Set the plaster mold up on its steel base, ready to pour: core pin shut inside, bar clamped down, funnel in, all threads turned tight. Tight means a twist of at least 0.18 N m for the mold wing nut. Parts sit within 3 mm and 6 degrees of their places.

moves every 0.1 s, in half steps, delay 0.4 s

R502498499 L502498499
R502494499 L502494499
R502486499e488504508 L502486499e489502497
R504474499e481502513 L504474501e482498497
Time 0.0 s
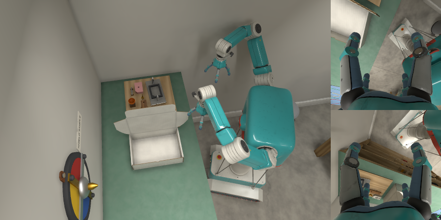C557 R576789503500600500479500402126t500427623i572500623m500572623r428500623e628751550 L544783419500600500521500598126t500573623i573500623m500427623r427500623e571744353

R502466499e481492513 L502466499e482488497
R502458499e484484509 L502458499e485478499
R502450499e484478507 L502448499e488472502
R502446499e485474505 L502444499e490470503
R502448499e488472502 L502448499e492470502
R502454499e490472503 L502454499e494470502
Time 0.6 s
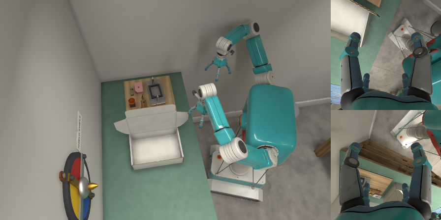C557 R576782503499600500479500402126t500427623i572500623m500572623r428500623e624749552 L544775419500600500521500598126t500573623i573500623m500427623r427500623e567742353

R502456499e492472502 L502458499e494468502
R502458499e494470502 L503460501e494468500
R502458499e494470502 L502458499e494468502
R502460499e492472502 L502458499e496468501
R502458499e492472502 L502458499e496468501
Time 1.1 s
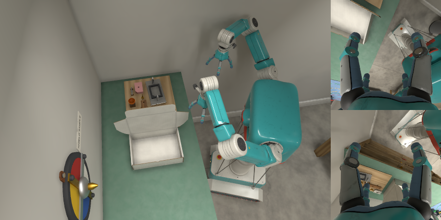C557 R576769503499600500479500402126t500427623i572500623m500572623r428500623e621742553 L544762419500600500521500598126t500573623i573500623m500427623r427500623e565733354

R502458499e494470502 L503458501e496468501
R502458499e492470502 L502456499e494468502
R502456499e492470502 L502456499e494468502
R500456500e492470501 L500456500e494466502
R502458499e492470501 L502458499e494466502
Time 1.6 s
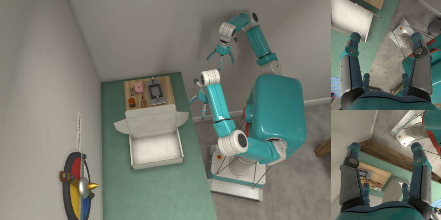C557 R576758503499600501479500402126t500427623i572500623m500572623r428500623e619733553 L544752419500600500521500598126t500573623i573500623m500427623r427500623e564724354

R502456499e492470501 L502456499e494466502
R502456499e492470501 L502456499e494468502
R502458499e492472501 L502458499e494468502
R502460499e490474501 L502460499e494470502
R502460499e488476502 L503460501e492472502
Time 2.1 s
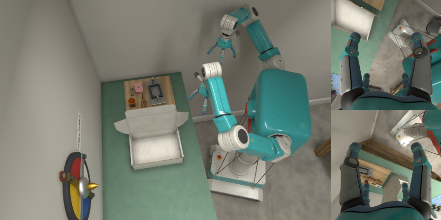C557 R576747503499600501479501402126t500427623i572500623m500572623r428500623e616725553 L544740419500600500521500598126t500573623i573500623m500427623r427500623e563715355

R502464499e488478502 L502464499e490474501
R502472499e491478505 L502472499e489476499
R502482499e497486503 L502482499e490488501
Le494502502
hold
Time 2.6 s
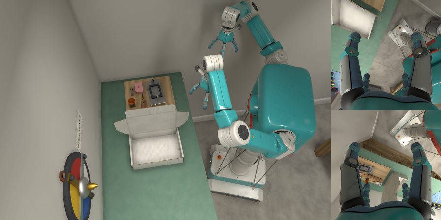C557 R576737503499600501479501402126t500427623i572500623m500572623r428500623e613718554 L544730419500600500521500598126t500573623i573500623m500427623r427500623e561707356

hold
hold
hold
B501500502
B504500511
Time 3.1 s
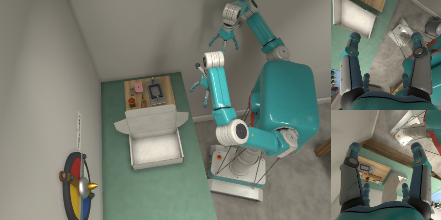C557 R576735503499600501478501402126t500427623i572500623m500572623r428500623e613716554 L544728419500600500521500598126t500573623i573500623m500427623r427500623e560706356

B509500527
R497498499 B515501544
L497498497 B519502556
R495498497499498498500 B522503564
L499498498 B524505565
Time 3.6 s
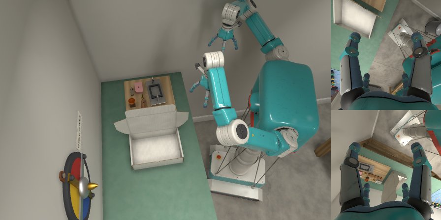C557 R572735501499600501482501402126t500427623i572500623m500572623r428500623e607716553 L543728416500600500518500598126t500573623i573500623m500427623r427500623e560706354

B525507558
B523509543
B519511530
B514513518
R506496504 L504496505 B509515502
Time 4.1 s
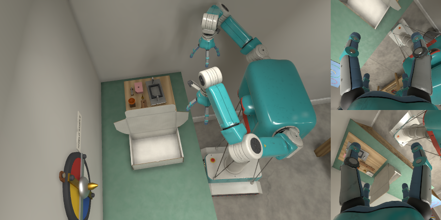C557 R540735479500600500512500401126t500427623i572500623m500572623r428500623e562716541 L537728389500600500488500599126t500573623i573500623m500427623r427500623e571706336

B503516493
L508494504 B499516497
R507496502 B498515515
B498515532
R498498492 L500498494 B497515545
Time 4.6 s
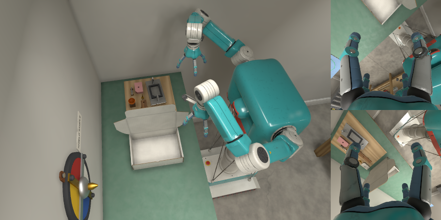C557 R531735473500600501519501402126t500427623i572500623m500572623r428500623e545716535 L533728383500600500482500598126t500573623i573500623m500427623r427500623e573706331

L499500496 B496516554
L502498499 B496517562
B496519569
B496521576
L499498498 B496522583
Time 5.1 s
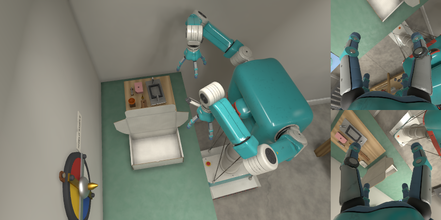C557 R528735463500600500530500405126t500427623i572500623m500572623r428500623e537716527 L542728374500600500470500595126t500573623i573500623m500427623r427500623e584706327

R499498498 B496524588
R502498499 L502498499 B497526590
L502498499 B498529593
B499531590
B499533583
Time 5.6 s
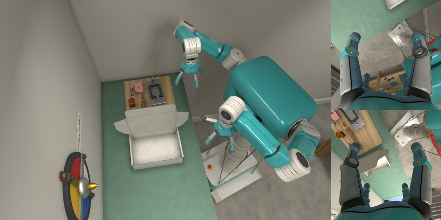C557 R525735443500600500550500414126t500427623i572500623m500572623r428500623e518716505 L558728359500600500450500586126t500573623i573500623m500427623r427500623e612706323

B500535574
B500538563
B500541551
B499543542
B499544537
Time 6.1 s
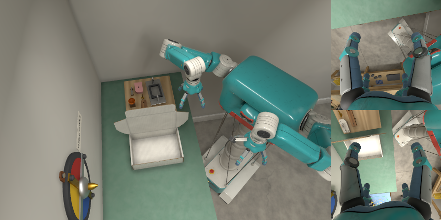C557 R527735410500600500576500436126t500427623i572500623m500572623r428500623e500716470 L586728343500600500424500565126t500573623i573500623m500427623r427500623e646706326

L499496504 B500545533
B500547522
R501498497
L495500504
R499496511498502501500
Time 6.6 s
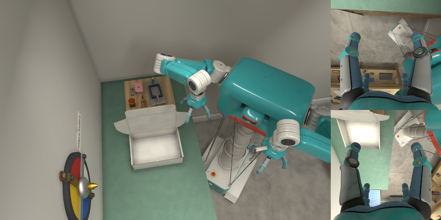C557 R530735397500600500585500447126t500427623i572500623m500572623r428500623e495716448 L599728339500600500415500553126t500573623i573500623m500427623r427500623e663706331

hold
hold
hold
hold
hold
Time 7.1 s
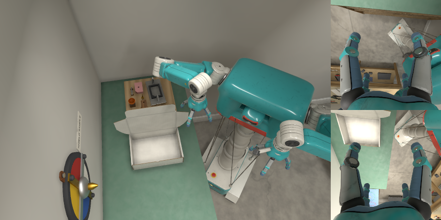C557 R530735397499600499584500446126t500427623i572500623m500572623r428500623e494716449 L599728338500600500415500553126t500573623i573500623m500427623r427500623e663706331

hold
hold
R501518489500496500500t500503500i497500500m500497500r503500500e500500500 B500500500
R500540475500492500500t500512500i489500500m500489500r511500500e499502498
R501554464500490500500i488500500m500488500r512500500e502500493
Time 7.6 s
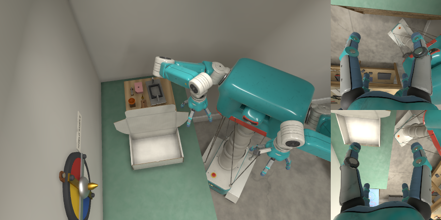C557 R530735396499600500584500446126t500427623i572500623m500572623r428500623e494716449 L598728338500600500415500553126t500573623i573500623m500427623r427500623e663706331

R501564458500488500500t500510499i489500499m500489499r511500499e499512484 L503498503
R502572453498482501500t500505501i497500501m500497501r503500501e496526470
R499582446498480501500t500513502i477500501m500477501r523500501e496538461
R498586442500478500500t500498500i498500500m500498500r502500500
R498586444500476500500t500498499
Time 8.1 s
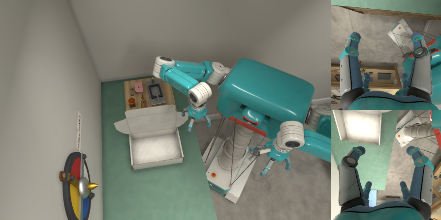C557 R530746389499600500588501453107t500439623i560500623m500560623r440500623e495717447 L598728338500600500415500553126t500573623i573500623m500427623r427500623e663706331

R501584445499474498500t500498499i501500499m500501499r499500499
R502584447497474499500t500501499i505500499m500505499r495500499
R499586446498474501500i503500499m500503499r497500499
R499586446498474501500e512546458
R498584444500474500500e517542456
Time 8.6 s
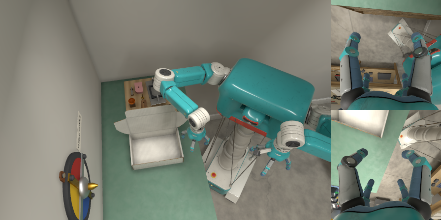C557 R529772372500600500597500476096t500443624i553500624m500553624r447500624e494729435 L598728338500600500415500553126t500573623i573500623m500427623r427500623e663706331

R499584446500474500500e519556456
R501586445498474501500
R501584445498474501500
R499584446498476501500
R499582446498480501500
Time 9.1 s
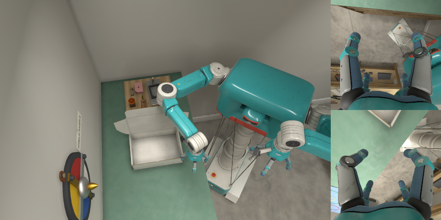C557 R529794358500600501600500498099t500444623i557500623m500557623r443500623e498742422 L598728338500600500415500553126t500573623i573500623m500427623r427500623e663706331

R501576451498482501500 L501496502
R500566456498486501500
R501554464498490501500
R501544472500492500500
R501524485
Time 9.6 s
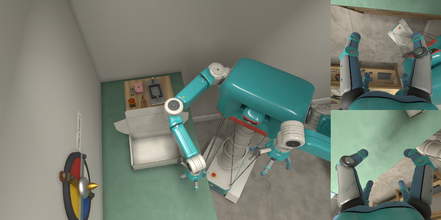C557 R528819341500600500598500520099t500444623i557500623m500557623r443500623e508757411 L598728338500600500415500553126t500573623i573500623m500427623r427500623e663706331

R501504496498498501500
hold
hold
hold
hold
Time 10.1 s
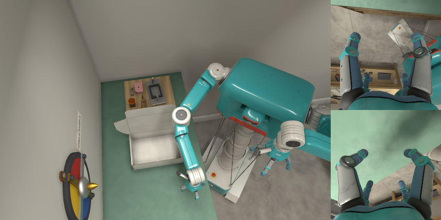C557 R528827336500600500597500525099t500444623i557500623m500557623r443500623e515763406 L598728338500600500415500553126t500573623i573500623m500427623r427500623e663706331

hold
R503494501
hold
hold
hold
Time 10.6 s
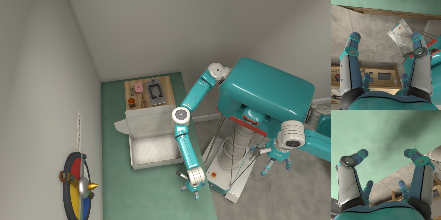C557 R528827336500600500597500525099t500444623i557500623m500557623r443500623e514763406 L598728338500600500415500553126t500573623i573500623m500427623r427500623e663706331

hold
Re501516502
Re503536503
R501498504e506550506
Re510552505
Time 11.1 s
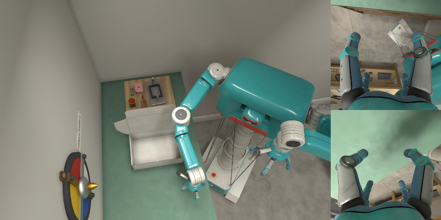C557 R528826336500600500597500525100t500444623i557500623m500557623r443500623e514763406 L598728338500600500415500553126t500573623i573500623m500427623r427500623e663706331

Re516550503
Re521548501
R501498502500500500500e525546500
Re527544500
Re529540499
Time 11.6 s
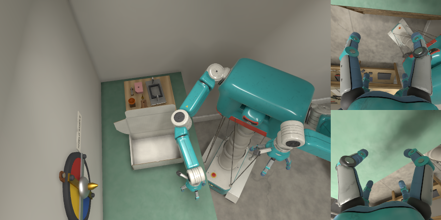C557 R528826336500600500597500525100t500444623i557500623m500557623r443500623e517774407 L598728338500600500415500553126t500573623i573500623m500427623r427500623e663706331

Re533536498
Re537534496
Re538530494
Re540526493
Re542524493
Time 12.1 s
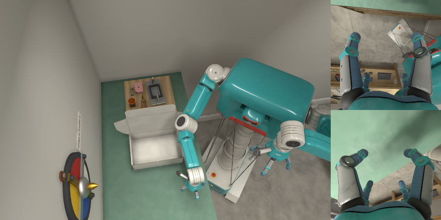C557 R528826336500600500597500525100t500444623i557500623m500557623r443500623e524786407 L598728338500600500415500553126t500573623i573500623m500427623r427500623e663706331

Re542520493
Re544516492
Re534510493
hold
hold
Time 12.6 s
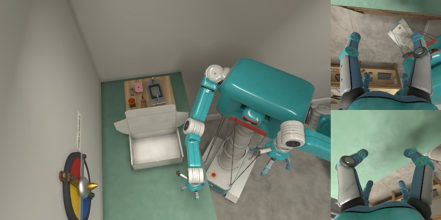C557 R528826336500600500597500525100t500444623i557500623m500557623r443500623e535793406 L598728338500600500415500553126t500573623i573500623m500427623r427500623e663706331

hold
R479480494
R458460488
R447448486498500501500
R443444487496500501500
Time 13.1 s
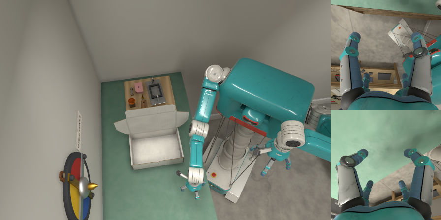C557 R528826336500600500597500525100t500444623i557500623m500557623r443500623e539794405 L598728338500600500415500553126t500573623i573500623m500427623r427500623e663706331

R433436488494500502500
R424426491495500504500
R414414494493502504500
R410404500491502505500
R411402506489502506500
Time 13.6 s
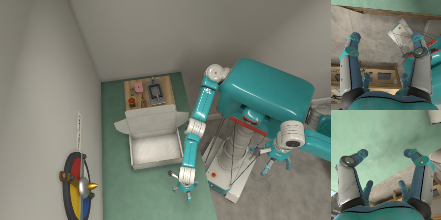C557 R512811332499600497597502525100t500444623i557500623m500557623r443500623e532781401 L598728338500600500415500553126t500573623i573500623m500427623r427500623e663706331

R414402513488502508500
R414398522487504511500
R414396528487504511500
R418396533485504511500
R424396538485506513500
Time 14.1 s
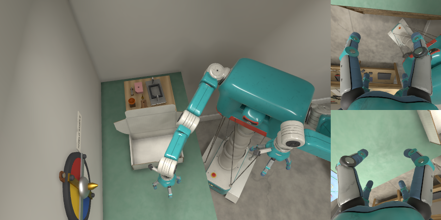C557 R487786333493599488597509523100t500444623i557500623m500557623r443500623e521759401 L598728338500600500415500553126t500573623i573500623m500427623r427500623e663706331

R428398545486506515500
R431400548484506516500
R437404552485506518500
R442406555487508517500
R450416554488508514500
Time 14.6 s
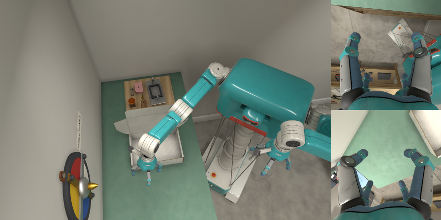C557 R468761342483596477596522517100t500444623i557500623m500557623r443500623e512744408 L598728338500600500415500553126t500573623i573500623m500427623r427500623e663706331

R458426552488506514500
R464438545490506514500
R473450538491506511500
R485468524
hold
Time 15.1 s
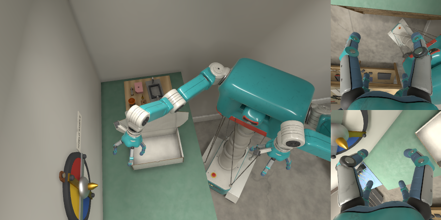C557 R452738355467588467593537507100t500444623i557500623m500557623r443500623e504738417 L598728338500600500415500553126t500573623i573500623m500427623r427500623e663706331

R501496502501500502500
hold
hold
hold
hold
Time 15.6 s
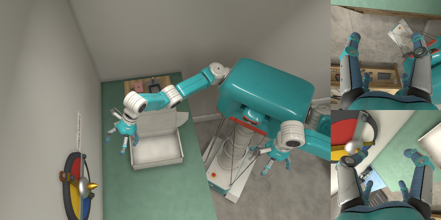C557 R448731360462585464591542503100t500444623i557500623m500557623r443500623e502737420 L598728338500600500415500553126t500573623i573500623m500427623r427500623e663706331

R490476520496502506500
R476452542493506511500e490494516
R467436559490508514500
R467432567489508518500
R464428577488510521500
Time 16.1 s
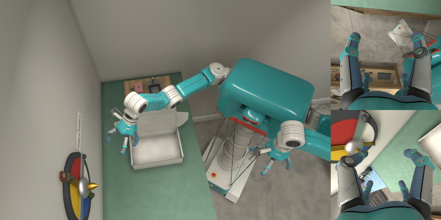C557 R446728363458583463589545501100t500444623i557500623m500557623r443500623e501737420 L598728337500600500415500553126t500573623i573500623m500427623r427500623e663706331

R461428586488514523500
R462428597489516525500
R465434606490516527500
R466446616490518527500
R469462624490522527500
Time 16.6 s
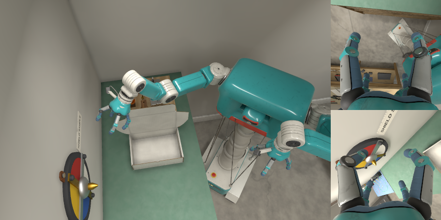C557 R436710383440570461579560487100t500444623i557500623m500557623r443500623e495735430 L598728338500600500415500553126t500573623i573500623m500427623r427500623e663706331

R472486627491524524500e470552569
R475512628492524520500e472564570
R480544618492524513500e477580571
R486570606492524509500e486594568
R489592590494520502500e497604560
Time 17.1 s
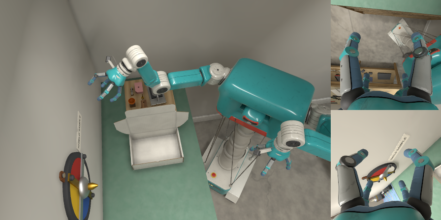C557 R427701415419550469558574468100t500444623i557500623m500557623r443500623e487741447 L598728338500600500415500553126t500573623i573500623m500427623r427500623e663706331

R492608572496518495500e506604551
R496618558495516491500e515602539
R498624547494514487500e523602532
R500626538495512485500e529596524
R500626532497512484500e535592518
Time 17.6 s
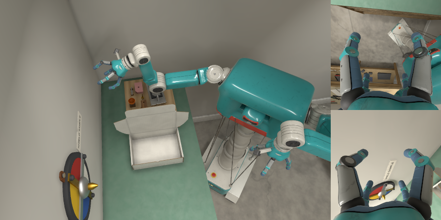C557 R424720438413545481548575454100t500444623i557500623m500557623r443500623e484766464 L598728338500600500415500553126t500573623i573500623m500427623r427500623e663706331

R504624524496510482500
R506624519496510480500
R507626515495508478500e545572508
R508628512494508477500e547566502
R513630506496508474500e547560502
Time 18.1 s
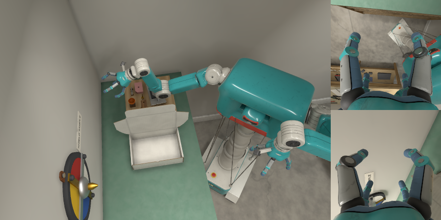C557 R424755448417555488552566445100t500444623i557500623m500557623r443500623e493792471 L598728338500600500415500553126t500573623i573500623m500427623r427500623e663706331

R516630503497508472500e545552502
R521628501498508469500e542544499
R525624500498506467500e539538496
R529618499499506465500e532530494
R531610498502506461500e523520493
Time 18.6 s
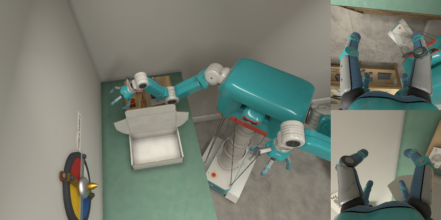C557 R427795450433574491562548438100t500444623i557500623m500557623r443500623e505810472 L598728338500600500415500553126t500573623i573500623m500427623r427500623e663706331

R534598495503502459500e513510489
R535586493503500457500e504504486
R530570490505500456500
R525558487507500458500
R515544487508500460500
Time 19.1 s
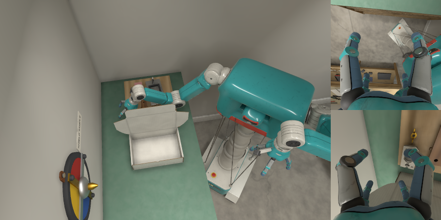C557 R436826449463593494572525435100t500444623i557500623m500557623r443500623e513817471 L598728338500600500415500553126t500573623i573500623m500427623r427500623e663706331

R504532486505500465500
R501516491504500480500
R501504497502500493500
hold
hold
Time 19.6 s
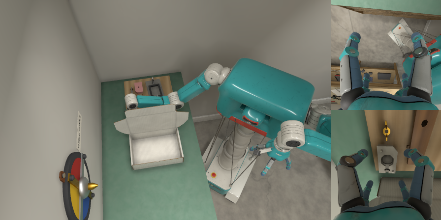C557 R440839446497600499577502436100t500444623i557500623m500557623r443500623e508812465 L598728338500600500415500553126t500573623i573500623m500427623r427500623e663706331

L501498502
hold
hold
R499510498t500502500i499500500m500499500r501500500
R499526496t500506501i492500501m500492501r508500501
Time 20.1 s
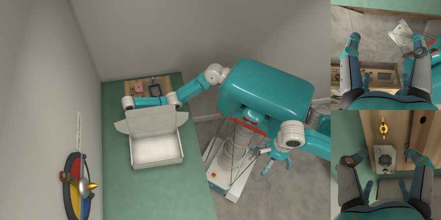C557 R440840446500600500577500436100t500444623i557500623m500557623r443500623e507811465 L598728338500600500415500553126t500573623i573500623m500427623r427500623e663706331

R501536496t500502500i497500500m500497500r503500500
R501538497t500507500i490500500m500490500r510500500
R502534499t500500499i498500500m500498500r502500500
R500524500t500501500i496500500m500496500r504500500
R500510500t500501500
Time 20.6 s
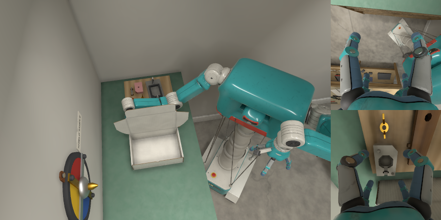C557 R440846445500600500577500436091t500447623i552500623m500552623r448500623e508812464 L598728338500600500415500553126t500573623i573500623m500427623r427500623e663706331

Rt500503500
R501498502t500512500i481500498m500481498r519500498
Rt500522497i467500492m500467492r533500492
Rt500534490i452500480m500452480r548500480
Rt500536488i451500476m500450476r551500476
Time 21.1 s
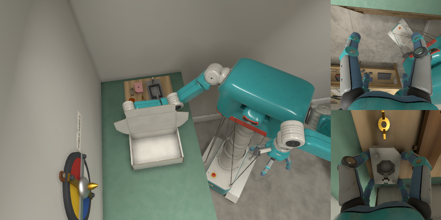C557 R440851444500600500577500436084t500451623i548500623m500548623r452500623e509813465 L598728338500600500415500553126t500573623i573500623m500427623r427500623e663706331

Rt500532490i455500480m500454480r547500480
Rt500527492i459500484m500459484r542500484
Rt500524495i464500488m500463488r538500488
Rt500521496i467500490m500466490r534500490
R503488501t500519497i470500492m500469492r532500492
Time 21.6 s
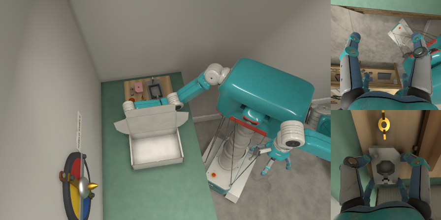C557 R440851444500600500577500436075t500455623i543500623m500544623r456500623e509813465 L598728338500600500415500553126t500573623i573500623m500427623r427500623e663706331

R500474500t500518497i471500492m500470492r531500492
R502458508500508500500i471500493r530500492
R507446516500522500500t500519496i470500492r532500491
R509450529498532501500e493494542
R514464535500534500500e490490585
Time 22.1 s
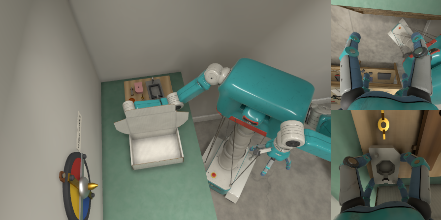C557 R440849444500600500577500436076t500454623i543500623m500544623r455500623e509813465 L598728338500600500415500553126t500573623i573500623m500427623r427500623e663706331

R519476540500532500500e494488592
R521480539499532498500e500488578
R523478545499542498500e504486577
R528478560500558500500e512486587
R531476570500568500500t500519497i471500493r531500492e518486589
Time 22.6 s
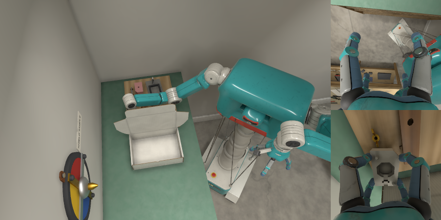C557 R443839452499600500558501418076t500454623i543500623m500544623r455500623e507811479 L598728338500600500415500553126t500573623i573500623m500427623r427500623e663706331

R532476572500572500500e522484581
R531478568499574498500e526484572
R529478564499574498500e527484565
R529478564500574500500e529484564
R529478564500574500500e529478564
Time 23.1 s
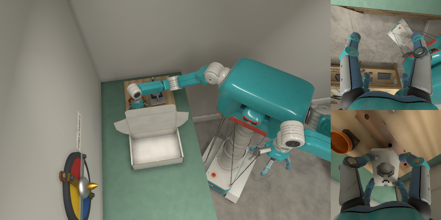C557 R452834469499600500501500400076t500454623i543500623m500544623r455500623e511807501 L598728338500600500415500553126t500573623i573500623m500427623r427500623e663706331

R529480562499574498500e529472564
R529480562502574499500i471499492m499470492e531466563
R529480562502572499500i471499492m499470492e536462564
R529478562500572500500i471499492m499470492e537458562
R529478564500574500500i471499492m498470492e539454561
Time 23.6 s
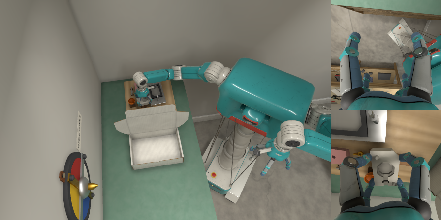C557 R459829484500600499443499418076t500454623i543500623m500544623r455500623e518801518 L598728338500600500415500553126t500573623i573500623m500427623r427500623e663706331

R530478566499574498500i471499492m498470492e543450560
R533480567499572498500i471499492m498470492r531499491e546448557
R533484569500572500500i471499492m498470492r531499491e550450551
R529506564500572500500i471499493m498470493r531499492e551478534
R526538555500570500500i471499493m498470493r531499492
